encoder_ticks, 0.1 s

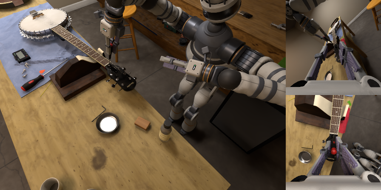R joints 149 11 67 42 -68 -108 -80, 520 -191 196, 14 -19 -97, -96 -27 -8, 13. L joints 145 61 73 120 -20 -21 83, 399 31 216, 28 -95 -17, -66 -6 -75, 35. Torso joints 399. Camera 780 349 670, -37 -45 -81, -77 63 0
3741,2170,2813,2524,1278,815,1134,13,3700,2739,2882,3418,1817,1805,2992,35,399

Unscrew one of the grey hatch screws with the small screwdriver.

3745,2176,2820,2537,1272,814,1456,0,3703,2739,2882,3418,1817,1804,2993,35,399
